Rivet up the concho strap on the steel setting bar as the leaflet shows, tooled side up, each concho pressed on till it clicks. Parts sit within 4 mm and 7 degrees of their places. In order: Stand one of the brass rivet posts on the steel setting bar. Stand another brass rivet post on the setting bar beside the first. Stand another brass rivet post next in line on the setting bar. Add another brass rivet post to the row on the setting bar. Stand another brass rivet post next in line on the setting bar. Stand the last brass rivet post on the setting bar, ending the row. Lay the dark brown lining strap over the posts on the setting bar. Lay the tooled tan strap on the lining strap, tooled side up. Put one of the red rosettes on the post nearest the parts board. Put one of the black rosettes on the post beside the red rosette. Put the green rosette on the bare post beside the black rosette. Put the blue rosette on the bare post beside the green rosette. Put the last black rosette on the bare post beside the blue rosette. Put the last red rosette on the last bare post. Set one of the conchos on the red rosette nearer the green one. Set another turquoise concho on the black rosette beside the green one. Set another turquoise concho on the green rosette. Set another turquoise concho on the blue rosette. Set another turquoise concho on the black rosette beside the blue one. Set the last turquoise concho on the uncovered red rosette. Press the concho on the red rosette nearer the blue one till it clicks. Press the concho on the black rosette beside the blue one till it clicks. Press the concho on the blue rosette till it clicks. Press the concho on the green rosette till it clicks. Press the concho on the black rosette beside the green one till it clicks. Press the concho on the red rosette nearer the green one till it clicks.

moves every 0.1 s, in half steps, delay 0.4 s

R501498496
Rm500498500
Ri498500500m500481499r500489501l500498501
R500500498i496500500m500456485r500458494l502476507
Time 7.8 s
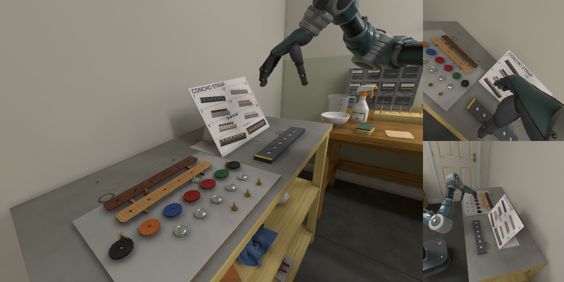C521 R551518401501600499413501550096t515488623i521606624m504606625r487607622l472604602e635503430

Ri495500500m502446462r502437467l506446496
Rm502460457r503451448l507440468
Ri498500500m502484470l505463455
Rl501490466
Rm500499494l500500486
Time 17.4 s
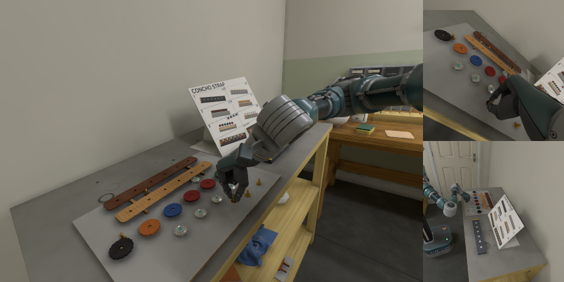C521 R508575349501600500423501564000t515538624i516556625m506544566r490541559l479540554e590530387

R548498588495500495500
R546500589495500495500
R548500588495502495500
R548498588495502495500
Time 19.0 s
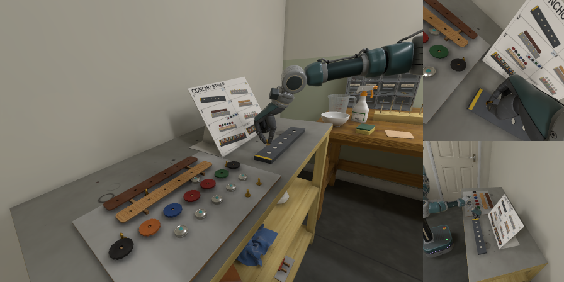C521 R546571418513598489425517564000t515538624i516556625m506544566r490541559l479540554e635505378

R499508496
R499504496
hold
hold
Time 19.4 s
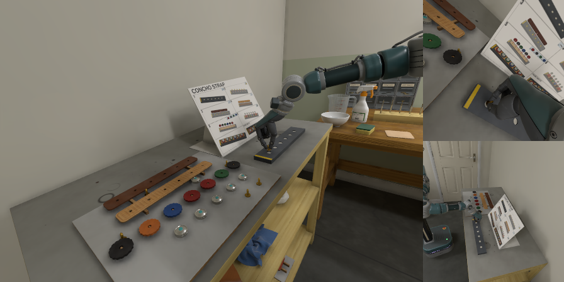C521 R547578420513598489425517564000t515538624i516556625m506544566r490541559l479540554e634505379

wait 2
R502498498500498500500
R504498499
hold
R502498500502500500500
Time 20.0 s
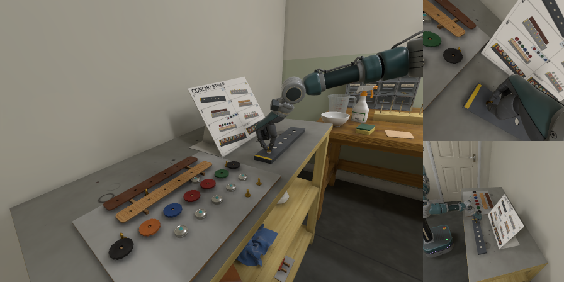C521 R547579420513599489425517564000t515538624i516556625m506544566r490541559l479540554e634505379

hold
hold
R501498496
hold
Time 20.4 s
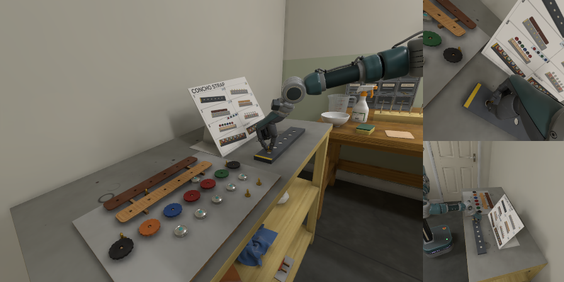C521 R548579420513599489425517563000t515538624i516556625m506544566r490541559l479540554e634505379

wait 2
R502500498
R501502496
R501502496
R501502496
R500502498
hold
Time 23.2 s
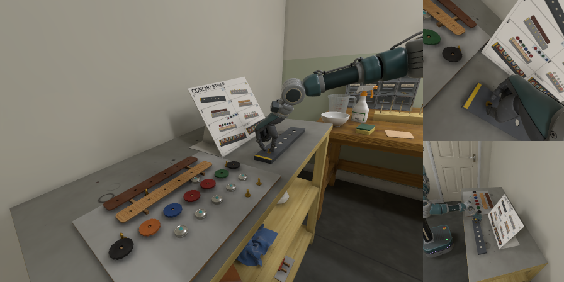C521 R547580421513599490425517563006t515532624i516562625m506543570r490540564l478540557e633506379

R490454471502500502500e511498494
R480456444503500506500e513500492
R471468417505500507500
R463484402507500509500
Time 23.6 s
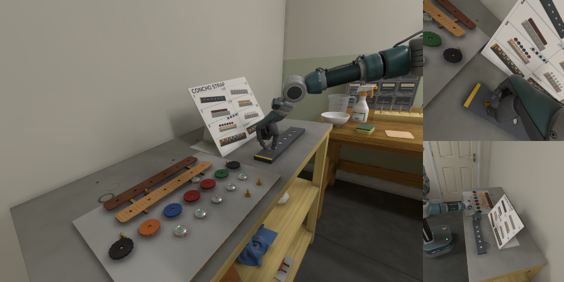C521 R548577420513599490425517563007t515531624i516563625m506543573r490540566l478540559e635505378

R460494394507500509500
R459498392507500509500
R459502392507500509500
R460504394507500509500
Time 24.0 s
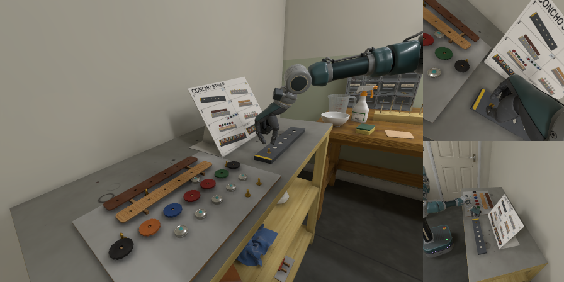C521 R544568410510599492424513564007t515531624i516563625m506544574r490540566l479539559e637504377

R466508412
R473514431502500502500
R484522454
R490524473
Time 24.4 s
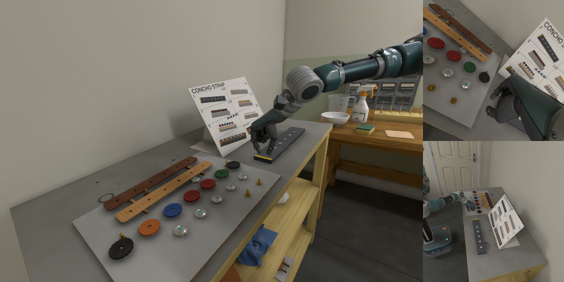C521 R535568389503600498424504564007t515531624i516563625m506544574r490540566l479539559e634506378

R496518486
R499512494
R502506498
R502504498
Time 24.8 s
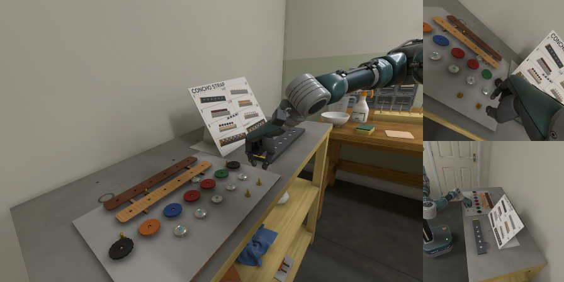C521 R528571374501600501424500565007t515531624i516563625m506544574r490540566l479539559e626511383

hold
hold
hold
R502512498
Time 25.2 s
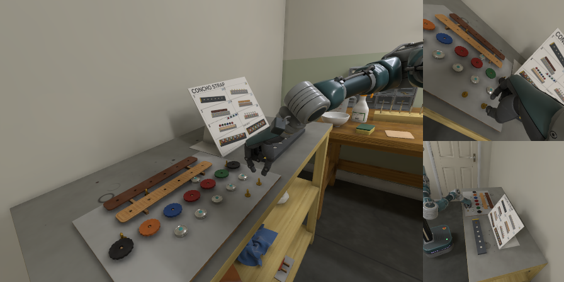C521 R528574373501600501424500565007t515531624i516563625m506544574r490540566l479539559e625512383

R502524500500500502500
R502528500
R502524500
R502518498
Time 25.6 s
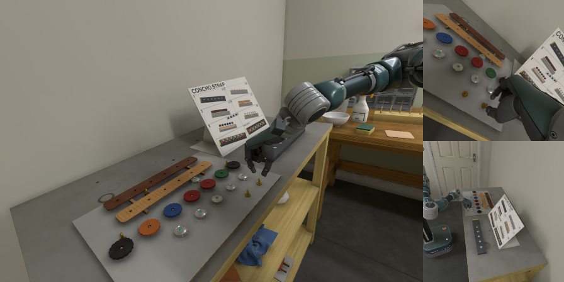C521 R528574373501600501424500565007t515531624i516563625m506544574r490540566l479539559e625512383

R500512498
R499506496
hold
hold
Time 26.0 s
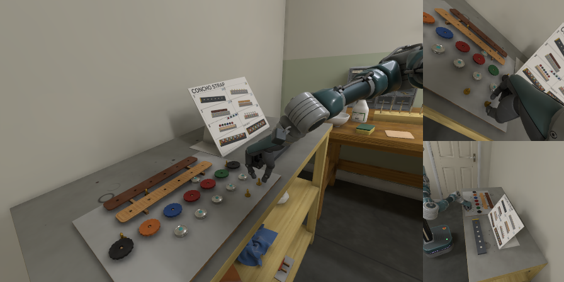C521 R528580373500600501424500565007t515531624i516563625m506544574r490540566l479539559e624513383

hold
Rt500505500i500495500
R500500498
Rt500505500i500495500
Rt500501500
R502498498t500505498i501494498m500500498r500500498l500500499
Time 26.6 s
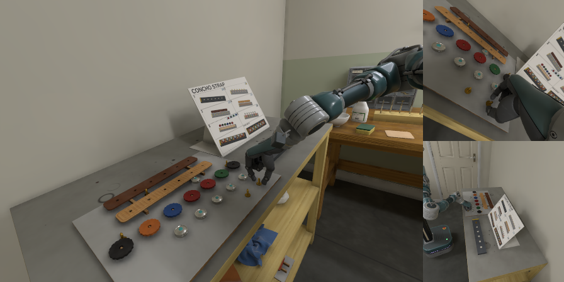C521 R528582373500600501424500565007t515531624i516563625m506544574r490540566l479539559e624514383

Rt500501500i500499500m500499500r501500500l501500500
Rt500505499i501496499m500500499r500500499l500500499
Ri501495499m500500497r500500497l500500498
Rm500500497
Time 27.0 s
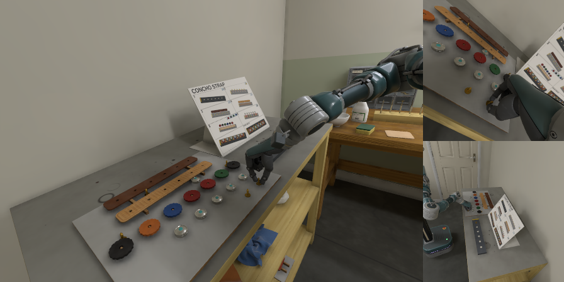C521 R528582373500600501424500565000t515536624i516557626m506544574r490540566l479539559e624514383

Ri501495498m500500497r500500497l501500497
Rt501505498m500500497r500500497
R500494498m500500497l500501498
R500488498i500495499m500500497r500501498
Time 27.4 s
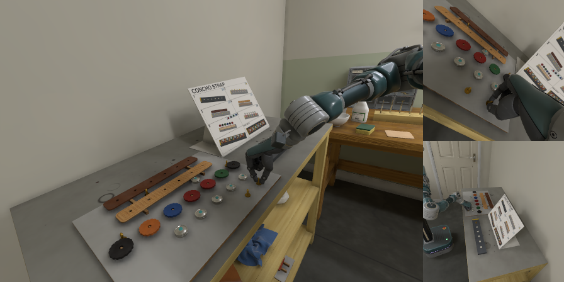C521 R528582373500600501424500565000t515538624i516556625m507544573r490540564l479539558e624514383

R501480496
R501470496
R504460503
R508450513498500498500
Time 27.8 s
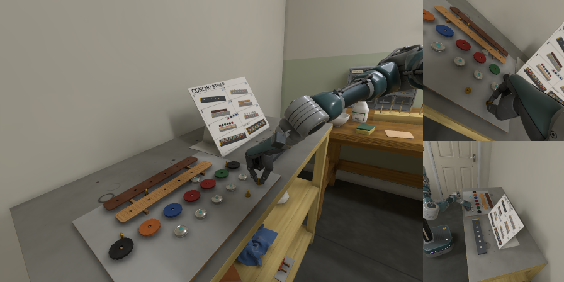C521 R528581373500600501424500565000t515538624i517555625m507544569r490540561l479540555e624514383

R519452536497500496500
R531464566495500495500
R542480587495500493500
R545492595493500493500
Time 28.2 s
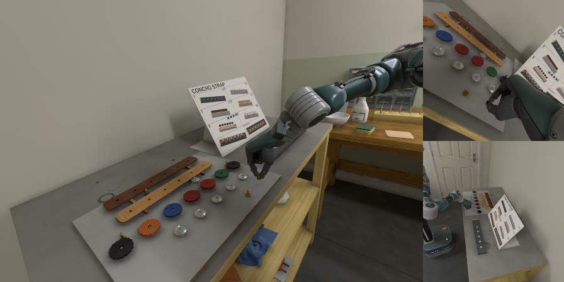C521 R528576374500600501424500565000t516538624i516555626m507544567r490541560l478540554e625512383

R545498595493500493500e534486481
R545498595495500493500
R545498595497500494500
R547500595495500493500
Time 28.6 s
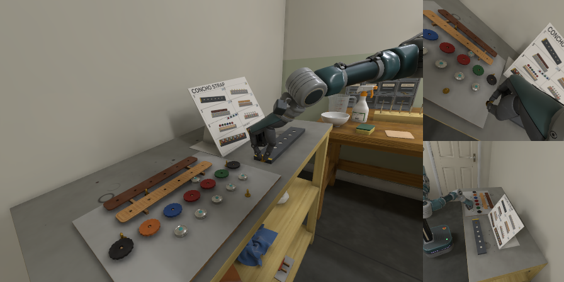C521 R535568386504600498424505565000t516538624i516555626m507544567r490541560l478540554e634506379

R547502595495502493500
R545506595497500494500
R539516582499500496500
R528530559
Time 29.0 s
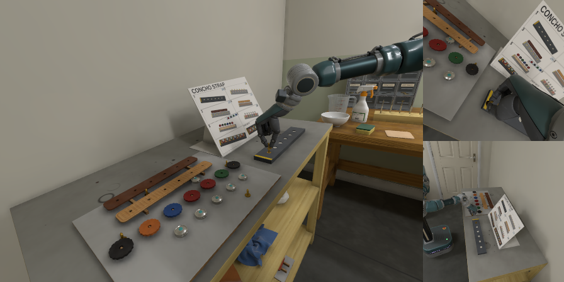C521 R544568407509599493424512564000t516538624i516555626m507544567r490541560l478540554e639503376

R516536532
R508534511
R502526500
R499516496
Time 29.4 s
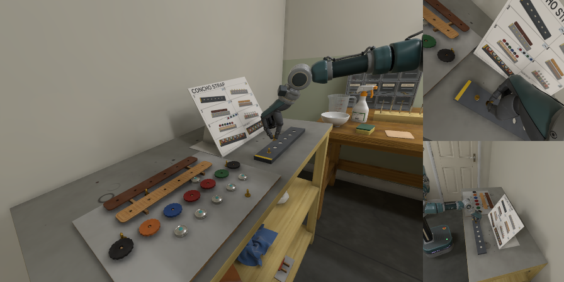C521 R554570426513599490425517564000t516538624i516555626m507544567r490541560l478540554e638503376

R500510498
hold
hold
hold
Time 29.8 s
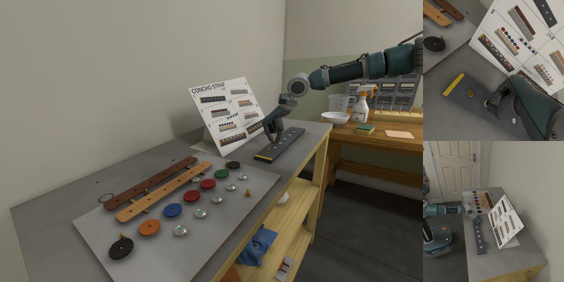C521 R556577431514599490425517564000t516538624i516555626m507544567r490541560l478540554e636504377

R501498496
hold
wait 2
R500500498i501494498r500501499l500500499
R502502500t500504500
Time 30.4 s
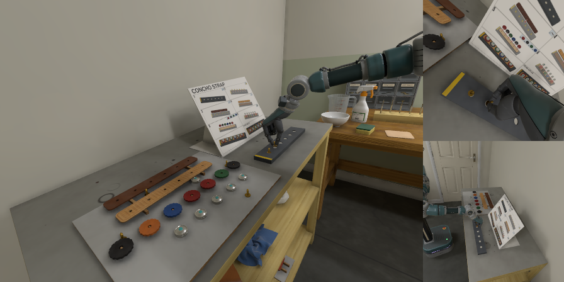C521 R556578431514599490425517564000t516538624i516555626m507544567r490541560l478540554e636505378

R502504498
R502502498
R500500498i501496498
R498500498t500503499i500497499r500500501l501500501
R496500499i500498499m500500501r500500502
R496500501t500502499i500499500m500500502r500499502l501500502
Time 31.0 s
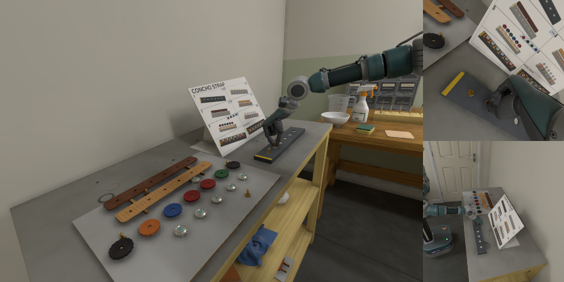C521 R557579431514599490425517564000t515537625i516554625m507544567r490542559l478540553e636505378

Rm500500503r500499502
R502500498t500501499m500500503r500499502l500499502
R501500496
Rt500502499
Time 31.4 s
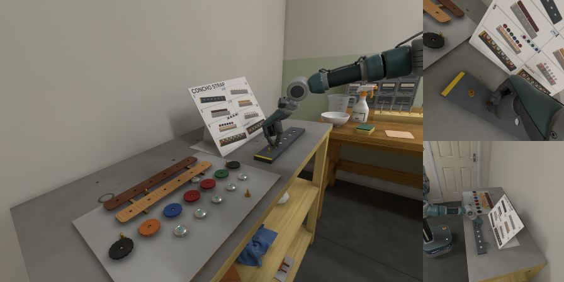C521 R556580431514599490425517564000t515537625i516555625m507544567r490542560l479540554e635505378

Rt500505499i501495498
Rt500506499m500500498r499501499l500501499
Rt500504499
Rt500501499i500499500m500500499r500500499l501500500
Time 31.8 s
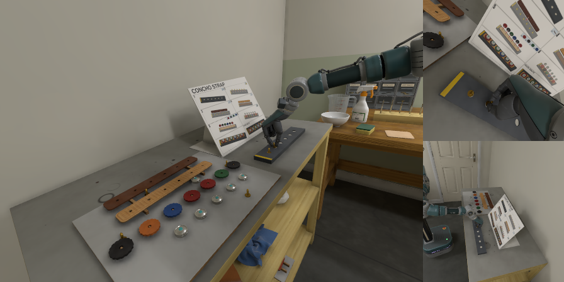C521 R556580431514599490425517564000t515537624i516555626m507544570r491540562l479539556e635505378

Rt500499500i500501501m500500501r501499501l500499501
Rt500498500i499502500
Rt500498500i499503500m500500501
Rt500497500i499503500
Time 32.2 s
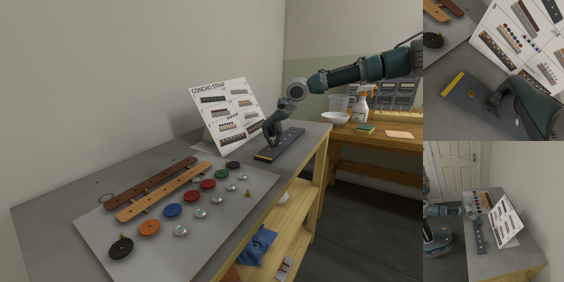C521 R556580431514599490425517564000t515538624i516555625m507544569r490541562l478540556e635505378

Rt500496500i499506500m500500501r500500501
Ri499507500m500500502r499500502l501500502
hold
Ri499505500m500500502r500500502
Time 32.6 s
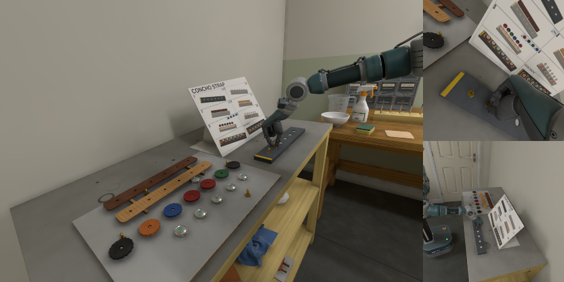C521 R556580431514599490425517564000t515535624i516557625m507544570r491540563l478539557e635505378

R502498498l500500501
R503490496m499500502r500500501
R505482493
R503470494i500499500
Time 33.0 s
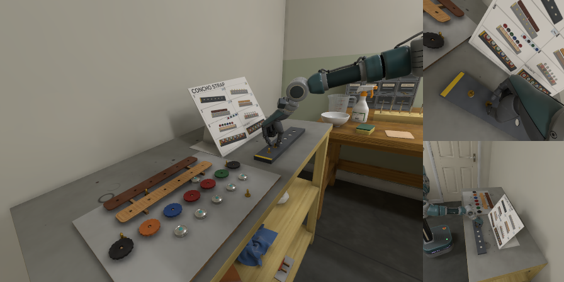C521 R556580431514599490425517564006t515532624i515562625m507544572r490540564l479539558e635505378

R499462492i500498500
R489456475
R477456453500500502500
R464468428503500504500
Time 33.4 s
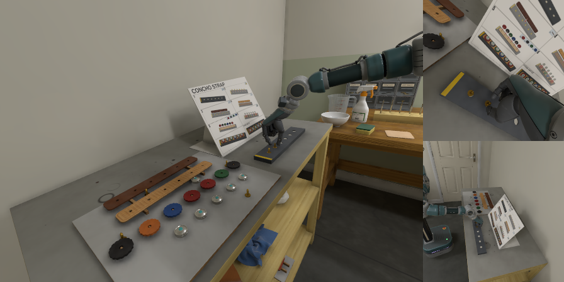C521 R557578431514599490425517564008t515532624i515565625m506544574r490540566l479539559e636504377

R456482411505500505500
R453494405505500505500
R453498405505500505500
R453500405503500506500
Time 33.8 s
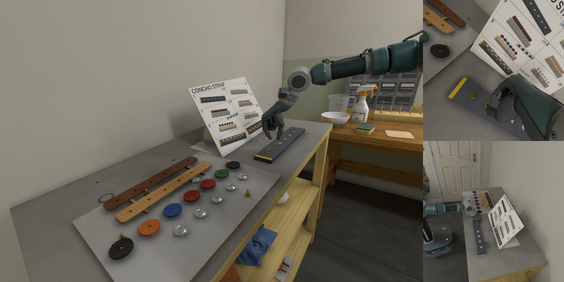C521 R554570426513599490425516564007t515531624i515563625m506544574r490540566l479539559e638503376

R451498406503500508500
R451498406505500507500
R453498403505498505500
R453500403505498505500
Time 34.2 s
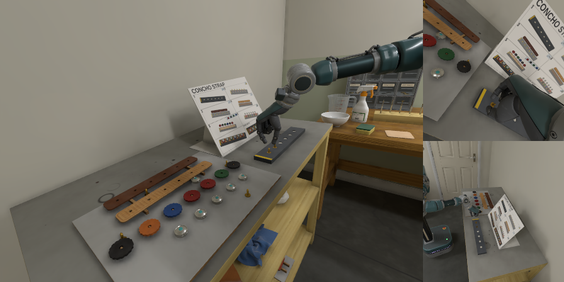C521 R544568408509599494425511565007t515531624i515563625m506544574r490540566l479539559e638503376

R451500406505500505500
R451500406505500505500
R454504409e425540526
R461510422
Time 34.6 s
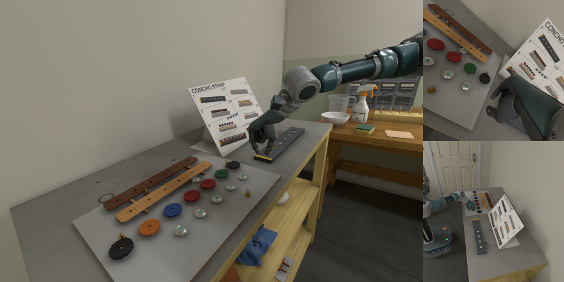C521 R533568389504600497424505565007t515531624i515563625m506544574r490540566l479539559e633506379

R468514440
R480520458500500500500
R491522475
R498518488
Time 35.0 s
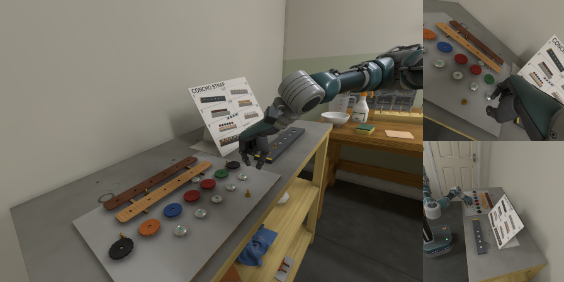C521 R523568370501600500424500565007t515531624i515563625m506544574r490540566l479539559e619515385

R499512496
R500506498
R500504498
hold
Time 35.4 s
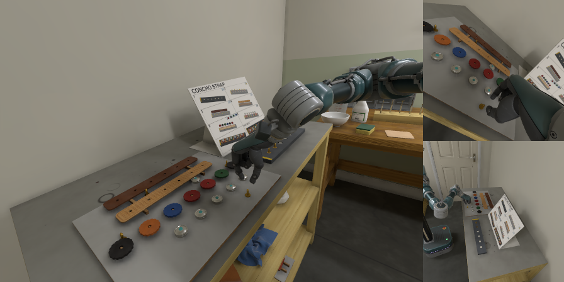C521 R518572361500600500424500565007t515531624i515563625m506544574r490540566l479539559e608520387

hold
hold
R502512498
R502524500
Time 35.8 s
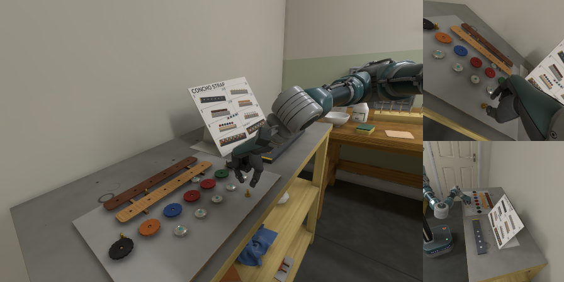C521 R518574361501600500424500565007t515531624i515563625m506544574r490540566l479539559e608521387

R502530500
R502524498
R501518496
R501512496
